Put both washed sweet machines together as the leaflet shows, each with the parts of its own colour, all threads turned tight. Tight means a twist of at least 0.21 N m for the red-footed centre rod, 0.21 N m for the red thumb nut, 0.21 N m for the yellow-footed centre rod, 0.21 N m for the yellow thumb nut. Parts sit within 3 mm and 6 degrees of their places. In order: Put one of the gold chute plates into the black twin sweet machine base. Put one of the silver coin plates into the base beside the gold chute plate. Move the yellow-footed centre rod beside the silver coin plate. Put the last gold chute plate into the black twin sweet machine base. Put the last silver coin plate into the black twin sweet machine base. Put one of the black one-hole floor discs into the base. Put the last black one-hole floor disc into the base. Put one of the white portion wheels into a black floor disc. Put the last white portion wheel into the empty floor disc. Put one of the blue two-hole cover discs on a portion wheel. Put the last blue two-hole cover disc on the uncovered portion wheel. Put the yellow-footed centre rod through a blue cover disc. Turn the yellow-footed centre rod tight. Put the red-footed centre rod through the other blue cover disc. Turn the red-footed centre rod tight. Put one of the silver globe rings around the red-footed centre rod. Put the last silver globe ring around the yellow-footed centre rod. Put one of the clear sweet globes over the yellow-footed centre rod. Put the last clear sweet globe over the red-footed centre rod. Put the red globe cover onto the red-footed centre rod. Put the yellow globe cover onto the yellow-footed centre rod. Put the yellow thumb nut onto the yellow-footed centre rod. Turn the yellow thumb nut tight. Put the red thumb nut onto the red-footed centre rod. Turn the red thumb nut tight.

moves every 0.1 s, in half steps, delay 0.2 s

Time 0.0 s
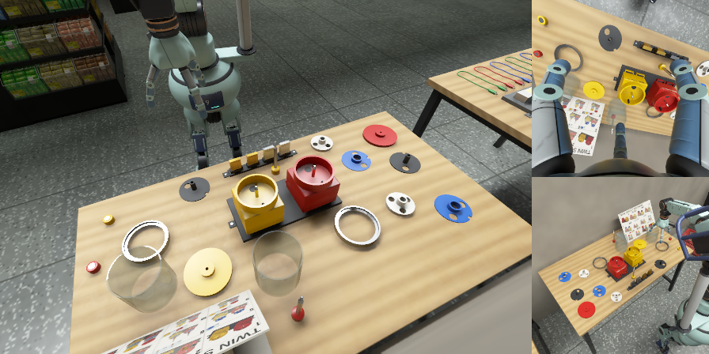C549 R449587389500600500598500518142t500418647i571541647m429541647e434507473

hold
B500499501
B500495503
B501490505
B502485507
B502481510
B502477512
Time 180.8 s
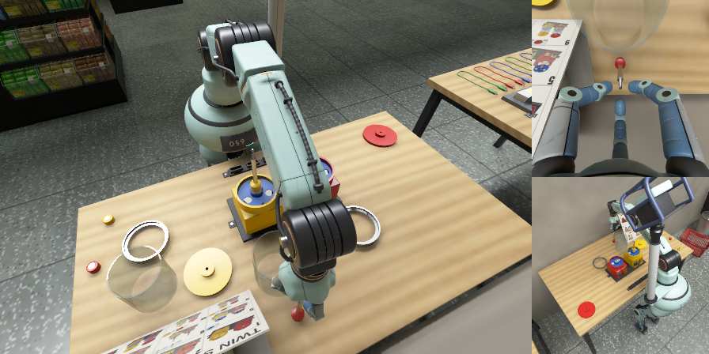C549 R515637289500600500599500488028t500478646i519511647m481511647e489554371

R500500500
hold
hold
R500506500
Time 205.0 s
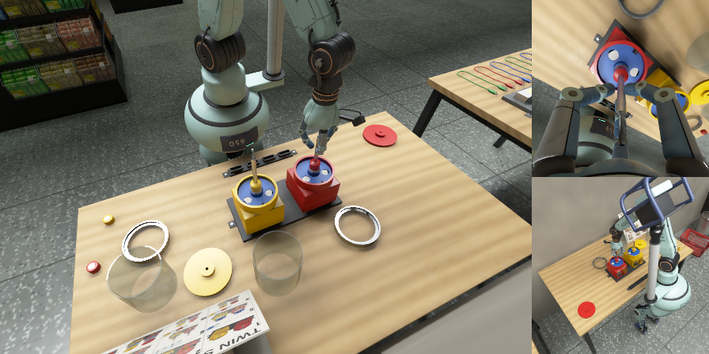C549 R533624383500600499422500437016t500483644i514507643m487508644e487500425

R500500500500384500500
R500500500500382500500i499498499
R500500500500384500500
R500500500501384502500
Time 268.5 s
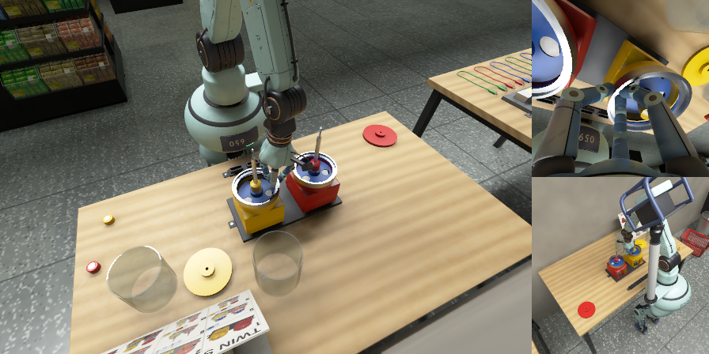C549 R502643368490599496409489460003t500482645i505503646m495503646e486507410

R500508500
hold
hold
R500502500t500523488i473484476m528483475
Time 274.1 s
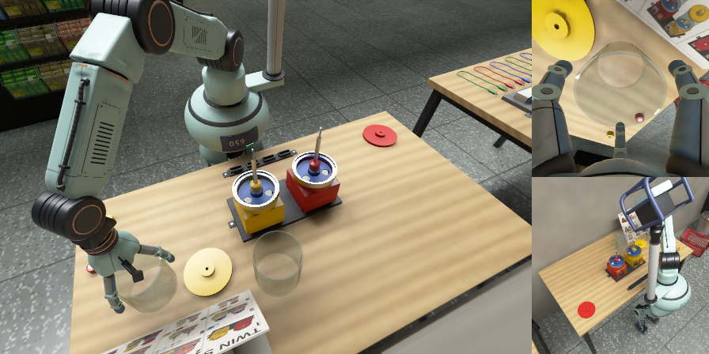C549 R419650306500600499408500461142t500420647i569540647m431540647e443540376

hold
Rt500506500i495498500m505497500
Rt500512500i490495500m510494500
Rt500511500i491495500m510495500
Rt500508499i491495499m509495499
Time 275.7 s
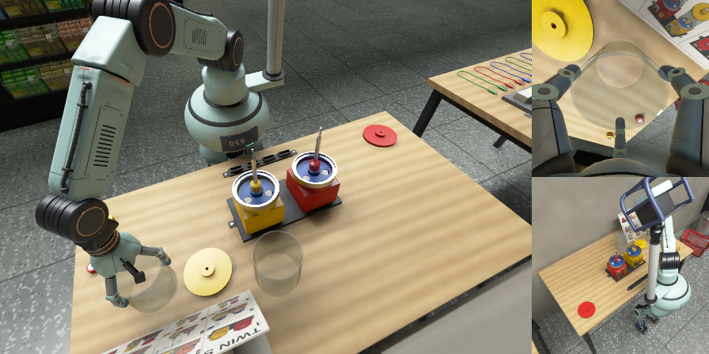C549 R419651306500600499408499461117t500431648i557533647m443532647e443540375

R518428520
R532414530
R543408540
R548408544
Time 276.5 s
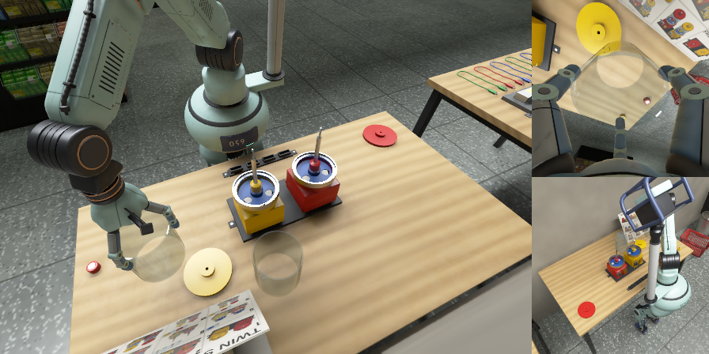C549 R431621318499600499408499461117t500431648i557533647m443532647e453517392

R561418553
R563418553
R562418551
R562420551
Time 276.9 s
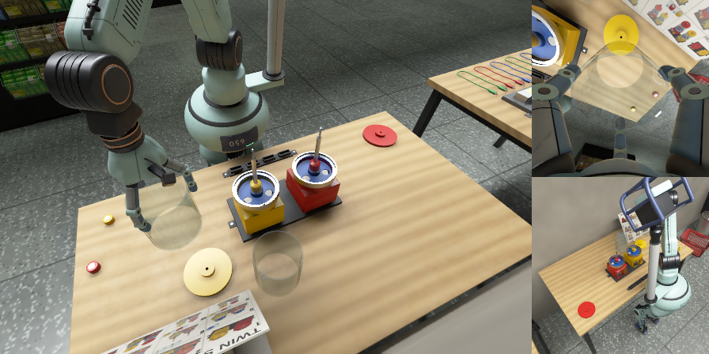C549 R444603329500600499408500461117t500431648i557533647m443533647e460505408

R565420552
R567424552
R569424553
R574434556
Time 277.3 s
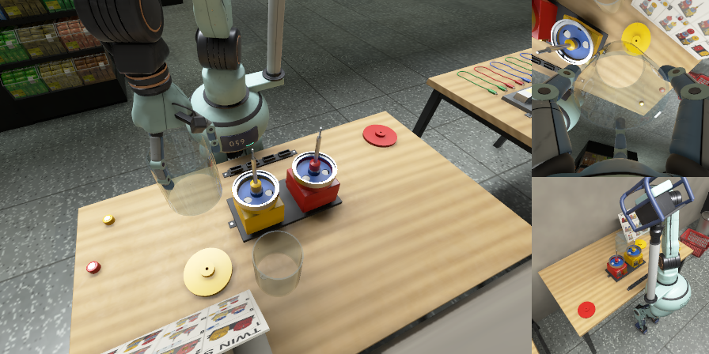C549 R458586341500600499408499461117t500431648i558533647m444533647e465497424

R577452559
R579490558
R576532555
R560570541
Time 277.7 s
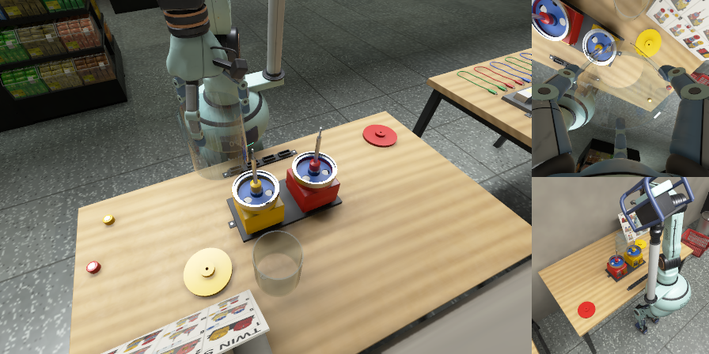C549 R472573351500600499408499461117t500431648i558533647m444533647e468493439

R539594526
R523608516i481491501
R513608509
R508596506
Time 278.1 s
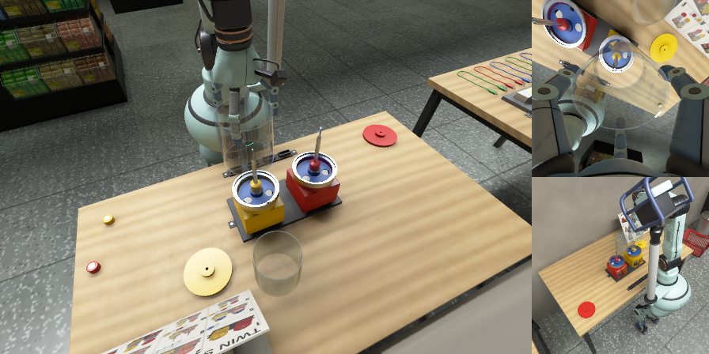C549 R487586362500600499408499461117t500431648i558533647m444533647e468493442

R503582503
R501556502
R500532500
R501514502
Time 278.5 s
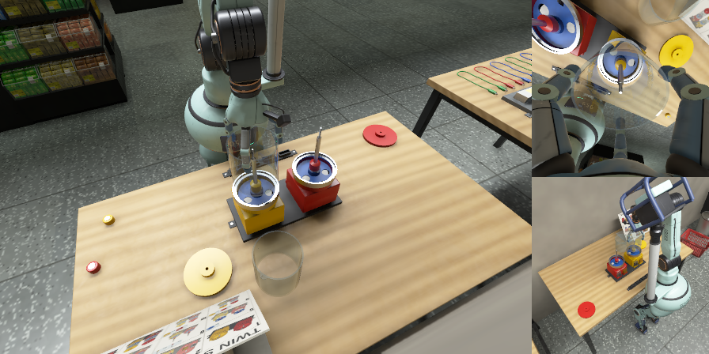C549 R489607364500600500408500461117t500431648i557533647m443533647e471495433

R500504500
hold
hold
hold
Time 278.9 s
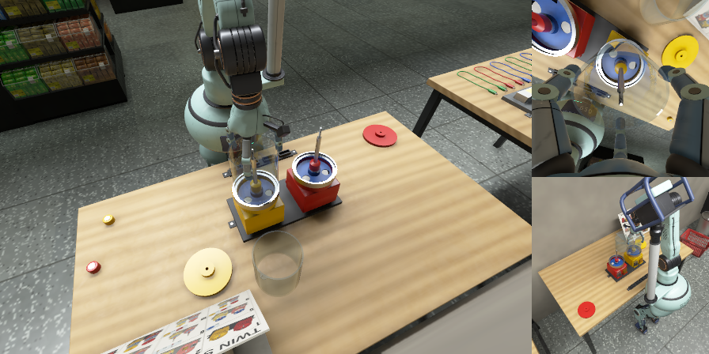C549 R489612364501600499408500461117t500431648i557533647m443533647e471496430

R500506500
R498514501
R498516501
R498516501
R498514501
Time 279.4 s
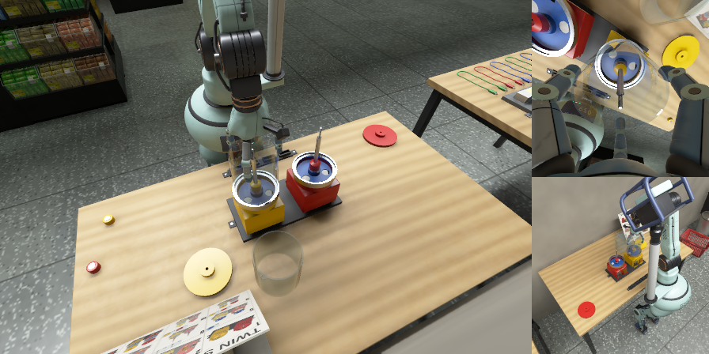C549 R489613364501600499408500461117t500431648i557533647m443533647e471496429

R500512500
R500512500501500502500
hold
hold
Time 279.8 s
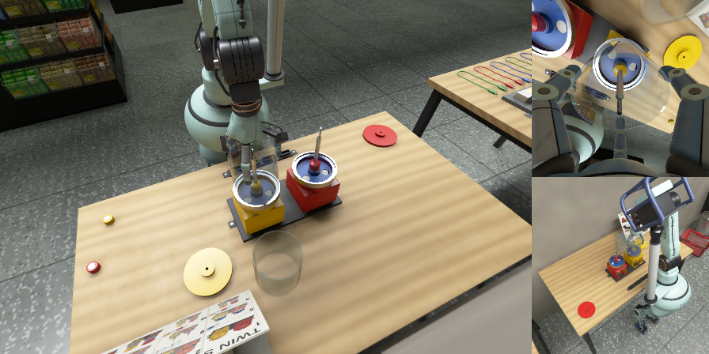C549 R489616364501600499408501461117t500432648i557534647m443533647e472496427

R502498499
R502490499
R502484499
R500482500
R501488502
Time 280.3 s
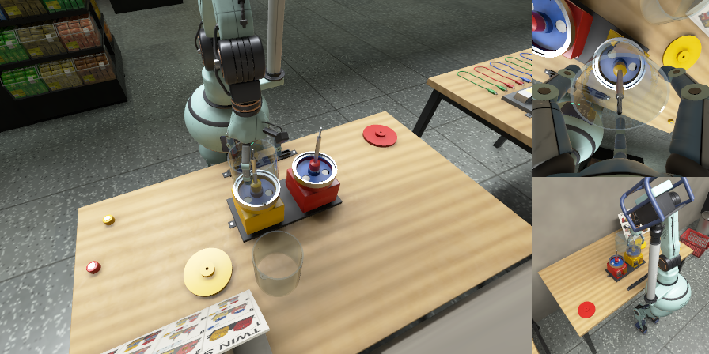C549 R489616363501600499408500461117t500432648i557533647m443533647e472496428

Rm519492501
R500498500
hold
hold
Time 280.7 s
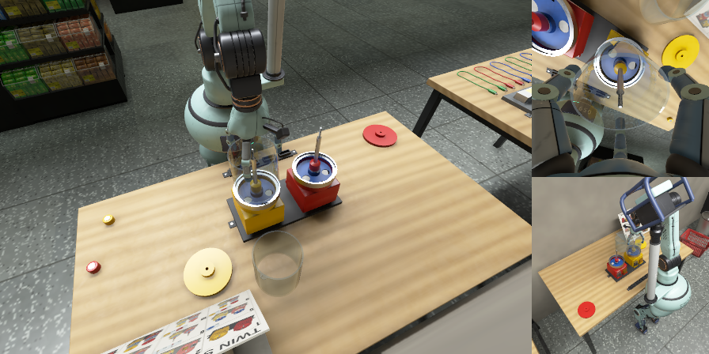C549 R489613364500600499408500460117t500432648i557533647m443533647e471496429

R500500500499500502500
R502502501497500505500
R502502501497500505500
R502502501497500505500
hold
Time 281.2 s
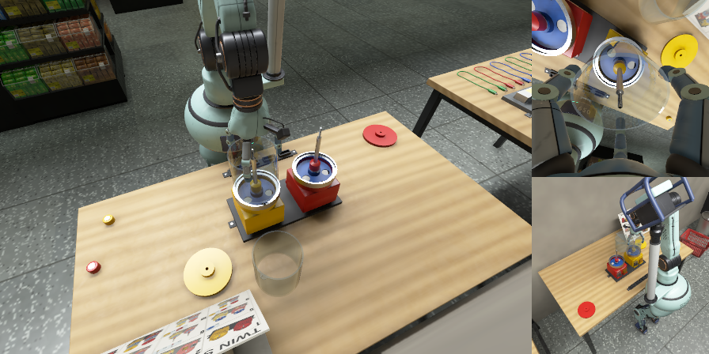C549 R489614364498600498408498460117t500432648i557533647m443533647e472496429

hold
hold
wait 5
R502502499
R502504499501500502500
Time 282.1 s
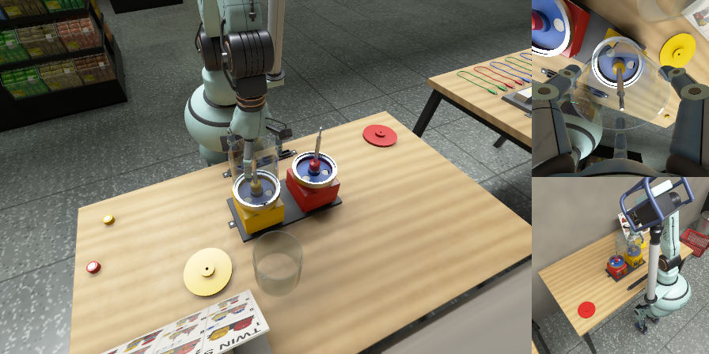C549 R489614364496600497408495461117t500432648i557533647m443533647e472496429

R500506500
R500506500
R500508500
R500508500
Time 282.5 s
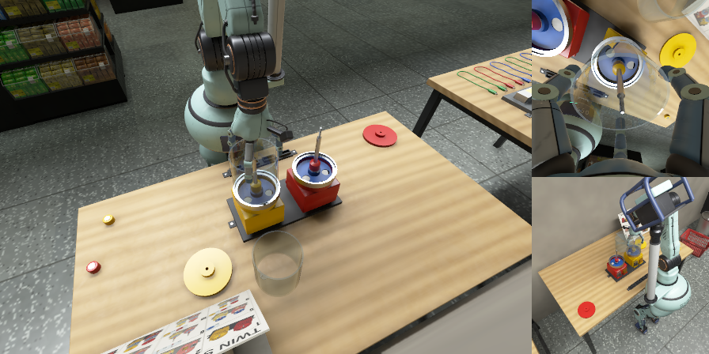C549 R489615364495600498408495460117t500432648i557533647m443533647e472496428

R500508500
R500506500
hold
hold
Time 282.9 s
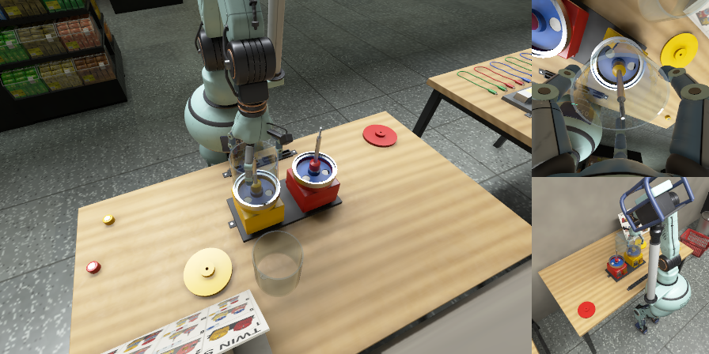C549 R489617364495600498408495460117t500432648i557533647m443533647e473497427

hold
R500502500t500505501i490495501m510496501
Rt500499500i500500501m500500501
Rt500498500i502501500m498501500
Rt500496500i503502500m497502500
Rt500492500i507504500m492504500
Ri507504500m492504500
Rt500496499
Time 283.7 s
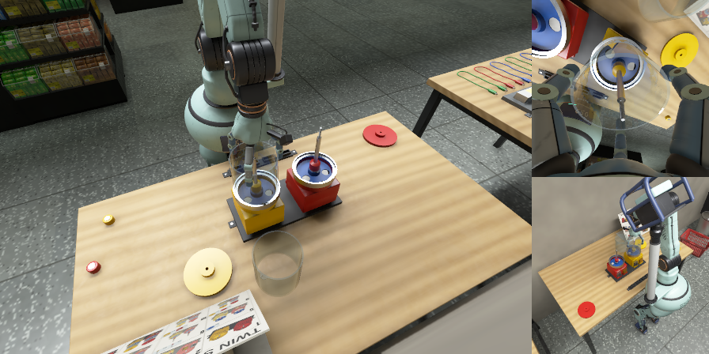C549 R489617364495600498408495461122t500430647i559535647m442534647e473497427

Rt500500499
hold
hold
hold
